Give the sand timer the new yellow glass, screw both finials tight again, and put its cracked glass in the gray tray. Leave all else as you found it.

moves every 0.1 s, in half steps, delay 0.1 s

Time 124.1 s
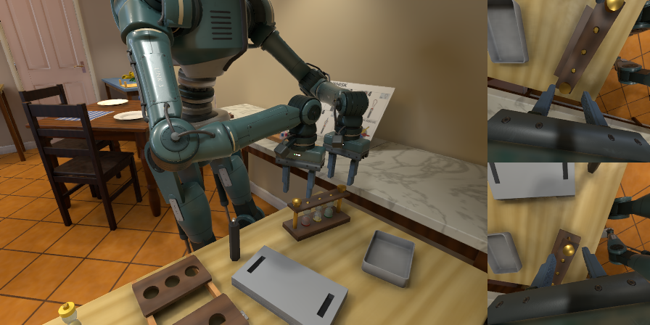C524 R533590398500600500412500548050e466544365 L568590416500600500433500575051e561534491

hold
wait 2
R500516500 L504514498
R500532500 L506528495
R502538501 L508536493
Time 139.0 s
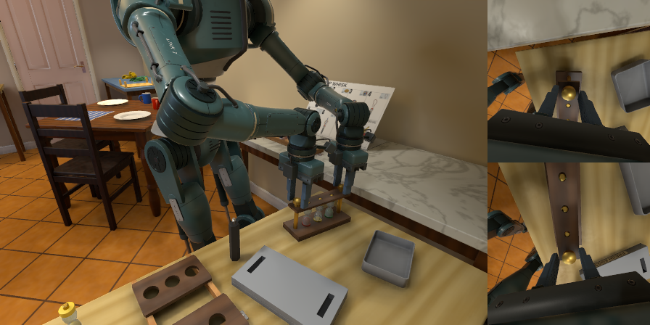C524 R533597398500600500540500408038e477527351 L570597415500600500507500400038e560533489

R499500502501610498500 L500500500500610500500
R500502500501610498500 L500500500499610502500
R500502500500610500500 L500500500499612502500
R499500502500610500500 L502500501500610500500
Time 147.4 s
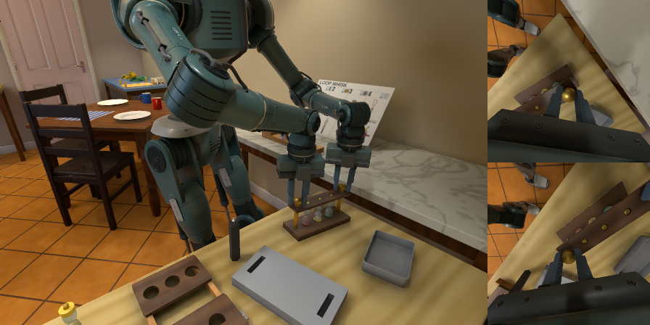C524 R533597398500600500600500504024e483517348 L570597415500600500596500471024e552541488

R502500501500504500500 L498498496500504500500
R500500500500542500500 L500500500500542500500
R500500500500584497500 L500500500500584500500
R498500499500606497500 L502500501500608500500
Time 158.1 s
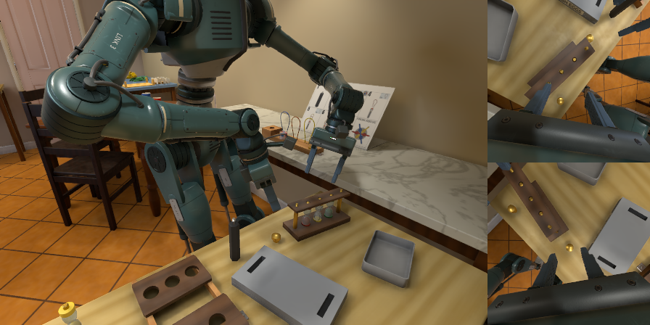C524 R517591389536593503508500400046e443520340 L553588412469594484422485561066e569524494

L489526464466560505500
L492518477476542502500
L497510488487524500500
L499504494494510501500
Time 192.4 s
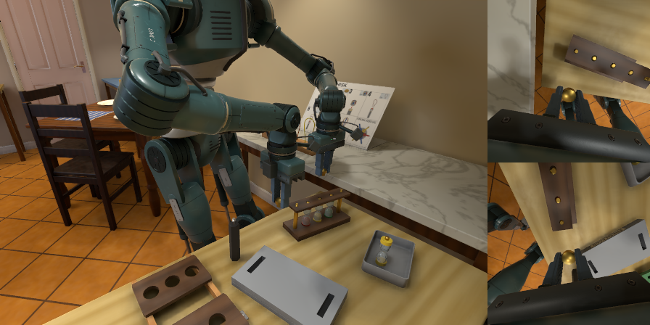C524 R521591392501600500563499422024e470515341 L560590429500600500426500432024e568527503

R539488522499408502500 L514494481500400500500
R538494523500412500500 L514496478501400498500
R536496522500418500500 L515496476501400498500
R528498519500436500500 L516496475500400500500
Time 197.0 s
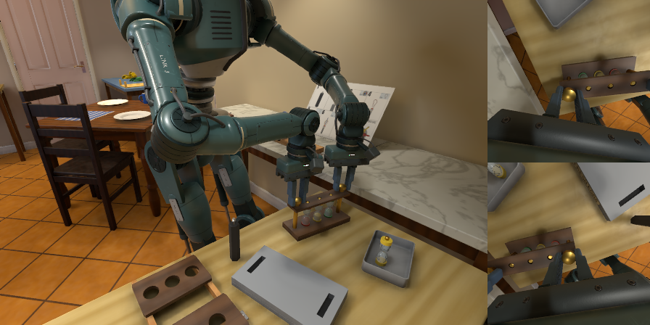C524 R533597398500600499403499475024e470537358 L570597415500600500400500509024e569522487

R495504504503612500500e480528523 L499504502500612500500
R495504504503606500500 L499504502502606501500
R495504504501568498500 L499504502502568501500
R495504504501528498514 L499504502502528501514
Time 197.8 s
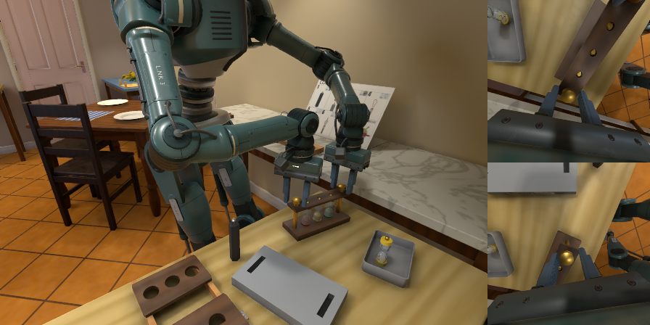C524 R532598399500600500409500541038e467542363 L570597415500600500428500570038e570518486

R501500498500466500500 L502500501500464500500
R500500500500464500500 L502500501500462500500
R500500500499464502500 L500500500500462500500
R500498500499458502500 L500500500500458500500
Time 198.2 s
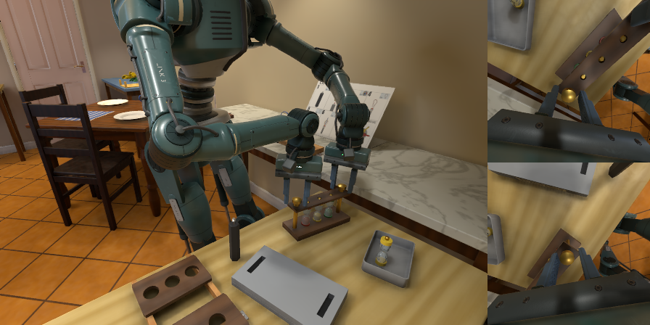C524 R532598399500600500401500517038e468540361 L570597415500600500412500548038e570520487

R500500500500432500500 L500500500500434500500e491518506
R501500498502406501500 L500500500501408498500
R503500500502392501500 L500500500501392498500
R503500500499390502500 L500500500498390499500
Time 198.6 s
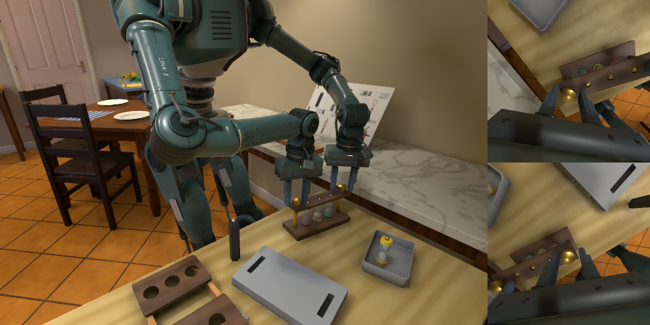C524 R532598399500600500410500457038e471535356 L570597415500600500401500490038e568523488

R500500500499390502500 L500500500498390499500
R500498500500390500500 L500500500500388500500
R500500500502388501500 L500500497501388498500
R500500500500388503500 L500502500501390498500
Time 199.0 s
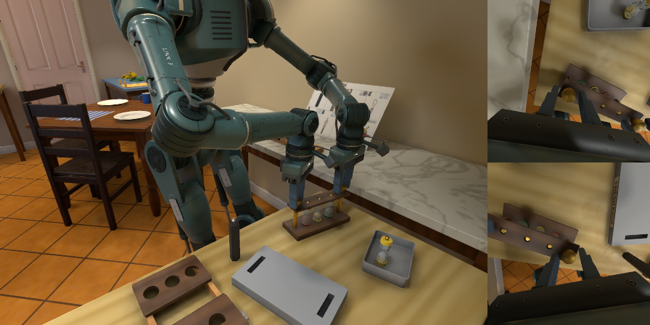C524 R532598399500600500469500405038e475529352 L570597415500600500439500421038e565527489

R500500500499390502500 L498500499500390500500
R502500501500390500500 L500500500500388500500
R502500501500390500500 L498500499501388498500
R501498498499388502500 L500500500500390497500
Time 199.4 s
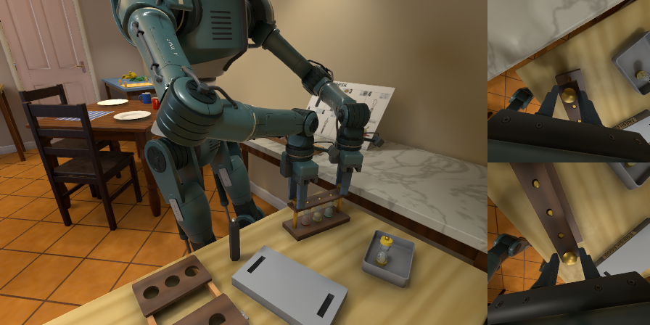C524 R532598399501600500547499411038e479523350 L570597415500600500515500401038e562532489

R501498498499388502500 L500500500498390499500
R502500501500390503500 L500500500500390500500
R500500500500390503500 L498500499500390500500
R500500500499396502462 L498500499501396498462
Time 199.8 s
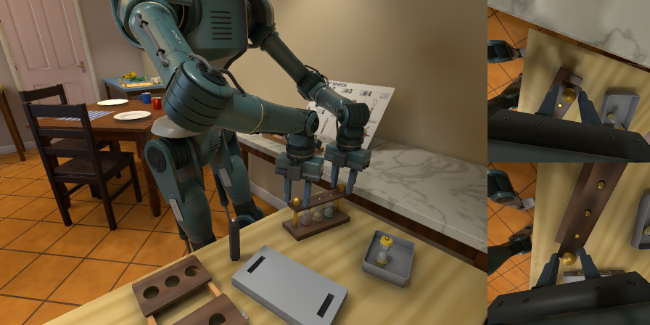C524 R532598399500600500596500473038e483517348 L570597415500600500581500442038e557537489

R500500500500432500500 L500500500500432500500
R500500500500470500500 L500500500500470500500
hold
hold
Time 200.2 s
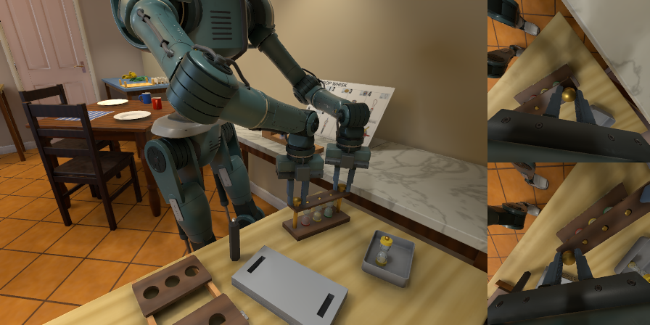C524 R532598399500600500600500504024e484515348 L570597415500600500596500470024e555538489

R500500500500546500500 L500502500500546500500
R500500500501590498500e488518503 L500502500500590500500
R500500500501610498500 L500502500500610500500
R500500500501610498500 L500502500500610500500
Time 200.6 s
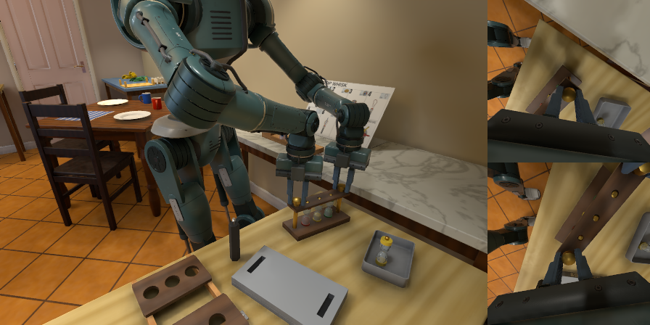C524 R532598399500600500589500455024e482518349 L570597415500600500569500427024e559535489

R499500502501612498500 L502502501500610500500
R499500502500612497500 L502502501500610500500
R497500500500612497500 L502502501502612501500
R497500500500610497500 L503502500502612501500
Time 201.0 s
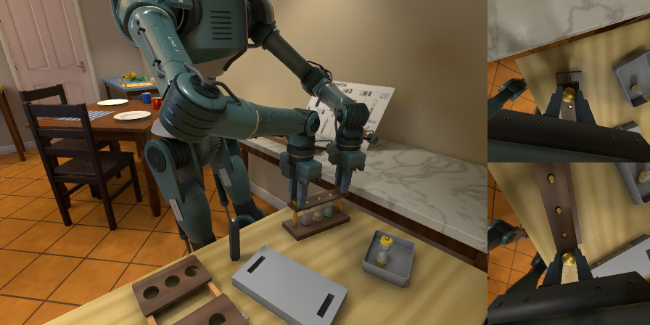C524 R533598399500600500528500404024e478525351 L570597415500600500495500400024e563530489

R497500500500610497500 L503502500502612501500
R497500500500610497500 L503502500500610500500
R497500500500612500500e485526514 L503502500500610500500
R496502502500612500500 L503502500500610500500
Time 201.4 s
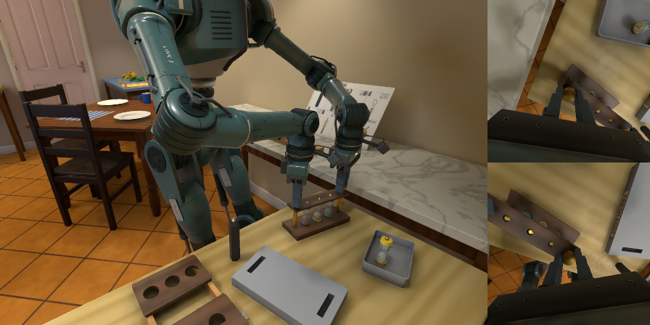C524 R533598399500600499451500413024e474531353 L570597415500600500425500434024e567526489

R496502502501612498500 L501502498500612500500
R496502502501610498500 L501502498500612500500
R498502503501610498500 L500502500502612501500
R498502503501610498500 L500502500502612501500
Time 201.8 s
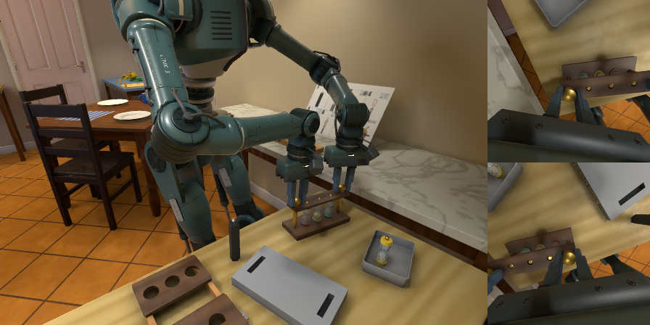C524 R532598399499600499403499476024e471537358 L570597415500600500400500510024e569521487

R498502503501610498500 L500502500502610501500e504490495
R498502503500604497500 L500502500502604501500
R498502503500566497500 L500502500502566501500
R498502503500526497514 L499502502502526501514
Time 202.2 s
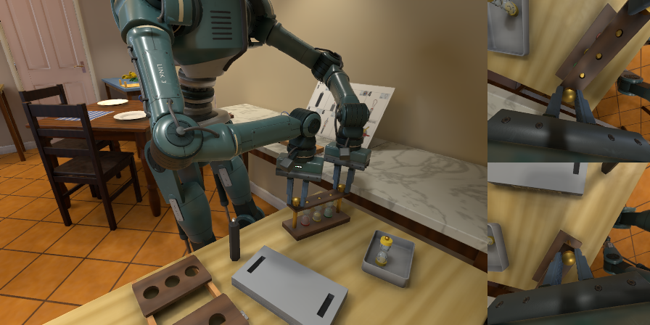C524 R532598399499600500409499542024e467542363 L570597415501600499429501570024e570519487

R498502503500506497500 L499502502502506501500
R499500502500496497500 L500502500502496501500
R502500501500458500500 L501500498500458500500
R503500500500414500500 L500500500500416500500
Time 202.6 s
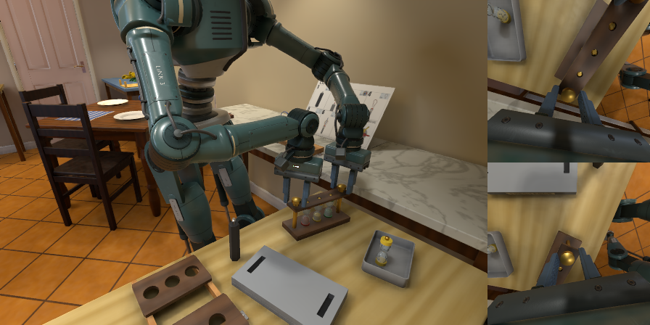C524 R532598399499600500406499534038e467542362 L570598415500600500423500563038e570520487

R504500498500392500500 L500498500500394500500
R501498498500388500500 L500500500500388500500
R500500500500390503500 L500500500500388497500
R500500500500390503500 L500500500501388498500
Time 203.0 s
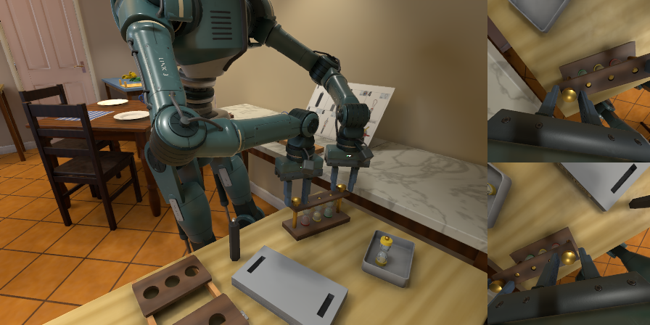C524 R532598399500600500410500457038e471535357 L570598415500600500401500490038e568523488

R501500498499390502500 L500500497500390500500
R501498498500390500500 L498500499500390500500
R502498501502388501500 L498500499500388497500
R502500501499390502500 L500500500501390498500
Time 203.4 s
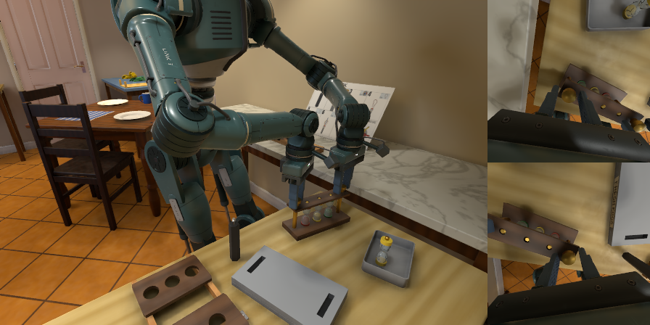C524 R532598399500600500469500405038e475529353 L570597415500600500439500421038e565527489

R500500500499390502500 L500500500500390500500
R500500500502390501500 L500500500500390500500
R501500498502388501500 L498500499500388497500
R500500500499388502500e523466490 L500500500501388498500
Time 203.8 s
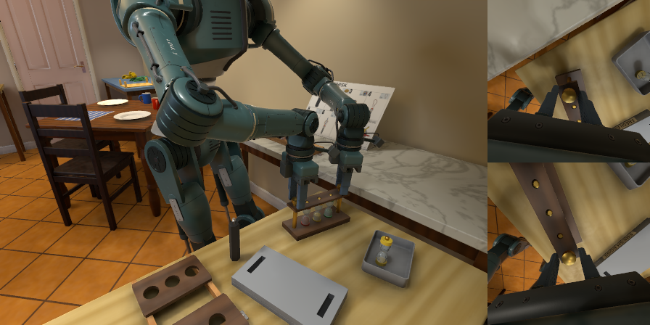C524 R532598399500600500547500412038e479523350 L570597415500600500514500401038e562532489

R502498501499390502500 L500500500500390500500
R502498501499390502500 L500500500500390500500
R500500500500390500500 L498500499500390500500
R500500500500396500462 L498500499501396498462
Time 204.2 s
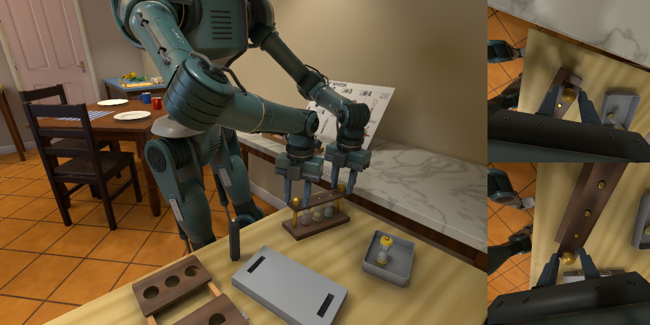C524 R532598399501600500596499473038e483517348 L570597415499600500581500442038e557536489

R500500500499432502500 L500500500501432498500
R502500501499470502500 L500500500498470499500
R503500500500492500500
hold
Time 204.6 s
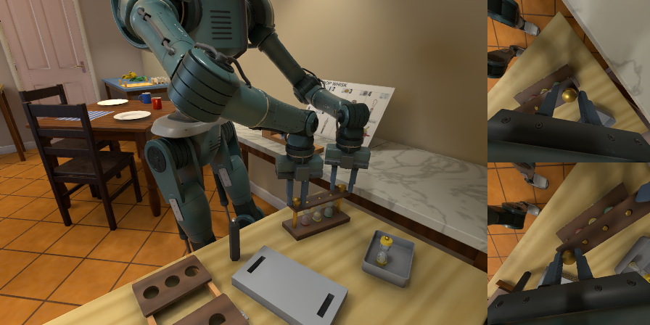C524 R532598399501600500600499504024e485515348 L570598415500600500595500470032e555538489

hold
L500500500502500501500
hold
hold
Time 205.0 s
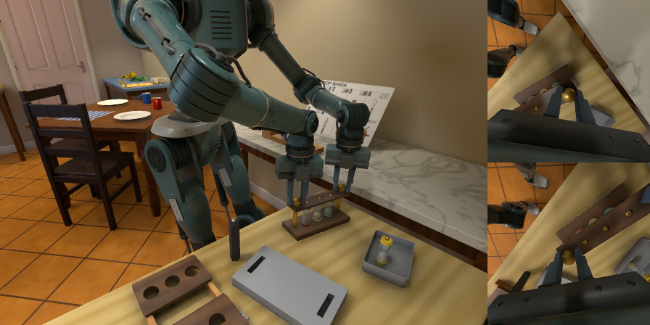C524 R532598399500600500600500505024e485515348 L570597415500600500595500470024e555538489

R502500501500546500500 L500500500500546500500
R502500501501592498500 L500500500500590500500
R503500500501612498500 L500500500502610501500
R503500500501612498500 L500500500502610501500
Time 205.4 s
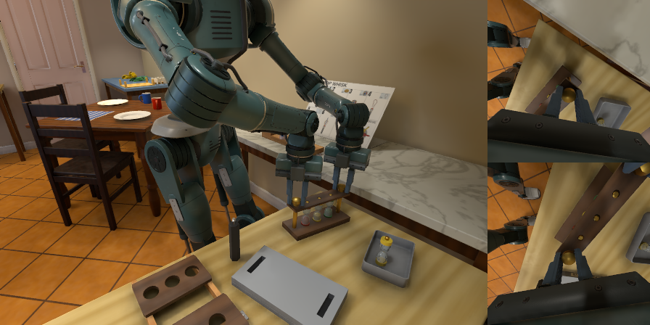C524 R532598399500600500589500455024e482518349 L570597415500600500568500427024e559535489

R500500500501612496500 L500500500502610501500
R500500500501612496500 L499502502502612501500
R500500500500612497500 L499502502502612501500
R500500500500610497500e486524509 L500502503502610501500
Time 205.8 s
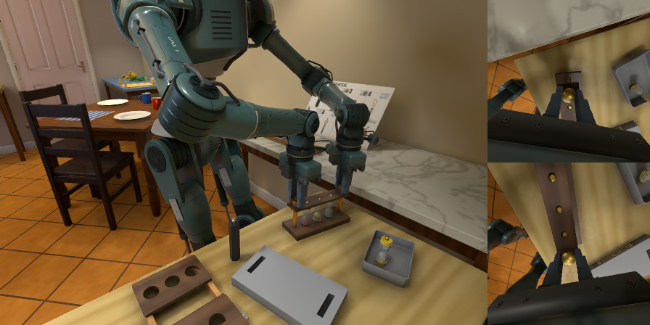C524 R532598399500600500528500404024e478525351 L570597415500600499495499400024e563530489

R500500500500610497500 L500502503502610501500
R500500500500610497500 L500502503503610500500
R500500500500612497500 L500502503503612500500
R499502502500612497500 L500502503503612500500
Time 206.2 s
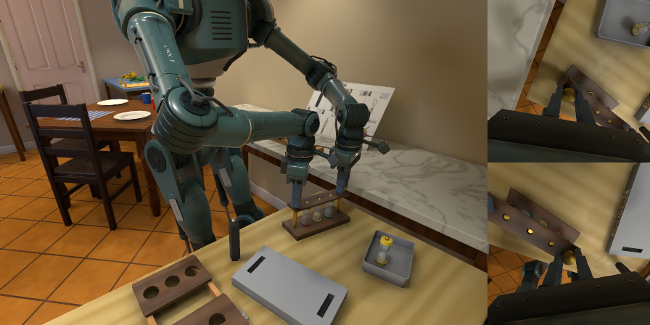C524 R532598399500600500451500413024e474530353 L570597415500600499424499435024e567526488

R499502502498612499500 L500502503503612500500
R497502500500610500500 L500502503503610500500
R497502500501610498500 L500502503503610500500
R497502500501610498500 L500502503502610501500
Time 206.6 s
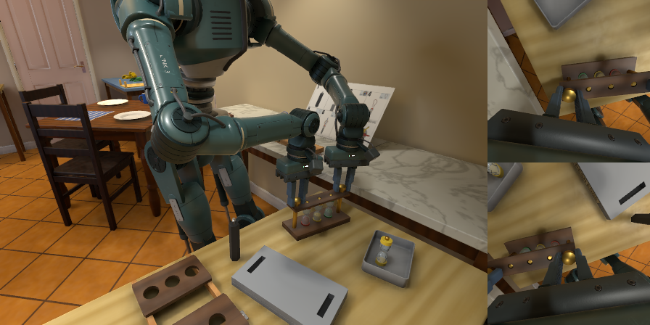C524 R532598399499600500403499475024e471537358 L570597415500600499400500509024e569521487

R499502502500610497500 L500502503502612501500
R497502500500604497500 L500502503502604501500
R497502500501566498500 L500502503502566501500
R497502500500526500514 L500502503502526501514
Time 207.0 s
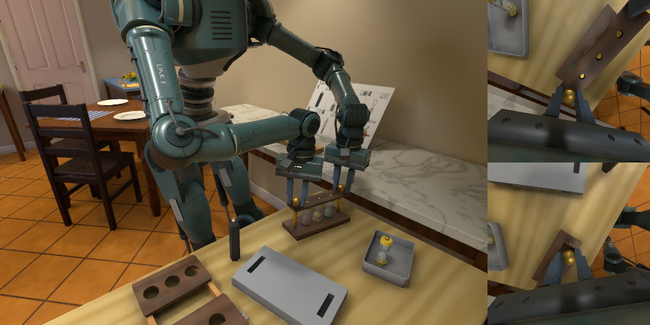C524 R533598399499600500409499542024e467542363 L570597415500600499428501570024e571518486

R497502500500506500500 L500502503502506501500
R500500503498496499500 L500502503502496501500
R502500501500458500500 L498500499500458500500e493514502
R502500501500414500500 L498498499500416500500
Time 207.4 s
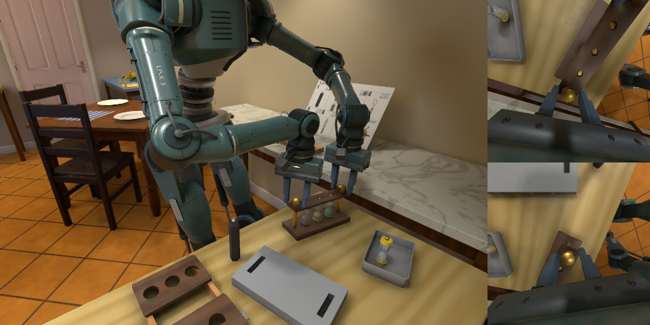C524 R532598399499600500406499534038e468542362 L570598415500600500423500563038e570519486

R501500498500392500500 L498500499501394498500
R501498498500390500500 L501498498500390497500
R501498498502390501500 L500500497498388499500
R500500500500390503500 L500500500500388500500
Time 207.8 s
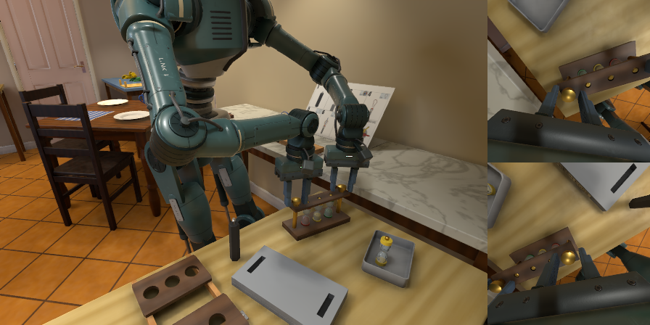C524 R532598399500600500410500457038e471535357 L570598415500600500401500490038e568523488

R500500500499390502500 L500500500500390500500
R501500498500388500500 L500500500501388498500
R503500500502388501500e523464480 L500500500501388498500
R502500501499390502500 L500500500501390498500
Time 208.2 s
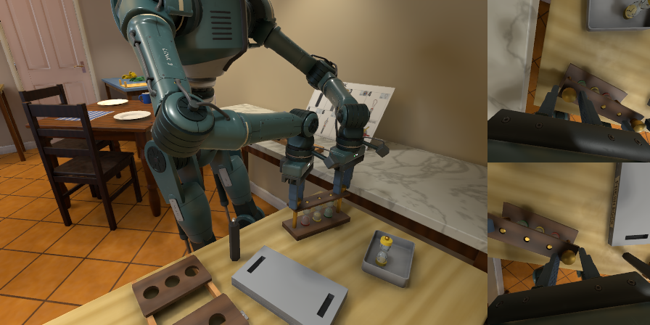C524 R532598399500600500469500405038e475529352 L570598415500600500439500421038e565527488

R500498500499390502500 L501500498498390499500
R500500500499388502500 L498500499498390499500
R501500498502388501500 L498500499500388500500
R502500501502390501500 L500500500501388498500
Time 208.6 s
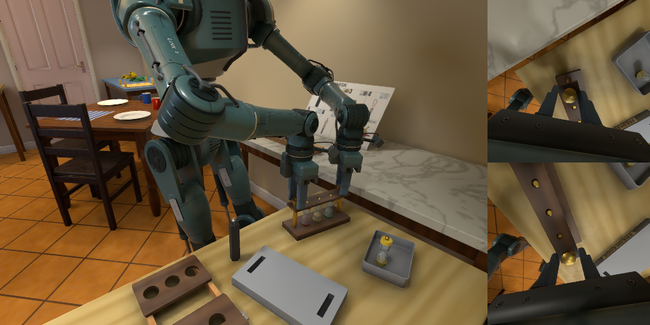C524 R532598399501600500547499412038e479523350 L570598415500600500514500401038e562532489

R500500500499390502500 L500500500501388498500
R500500500499390502500 L500498500500390500500
R502498501499388502500 L500500500500390500500
R502498501499396502462 L500502500501396498462
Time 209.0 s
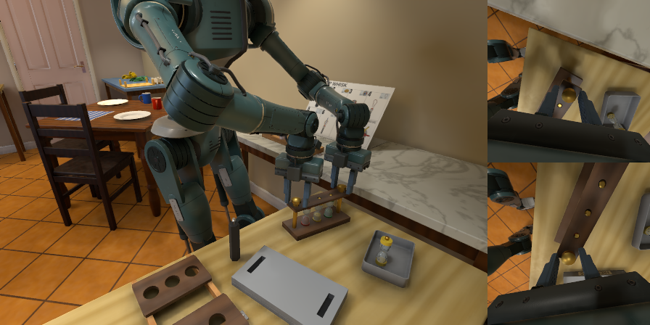C524 R532598399501600500596499472038e483517348 L570598415500600500581501442038e558536489

R500500500500432500500 L498500499501432498500
R500500500500470500500 L500500500500470500500
hold
L498500499
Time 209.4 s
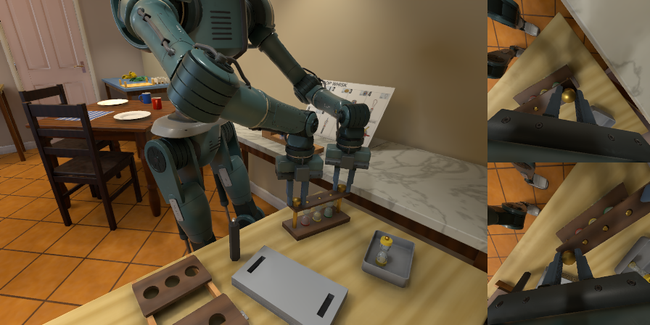C524 R532598399501600500600499504024e485515348 L570598415500600501596500471024e556538489

hold
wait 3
R503500500500546500500 L498500499500546500500
R502500501501590498500 L498500499499590502500
R502500501501612498500 L498500499499610502500
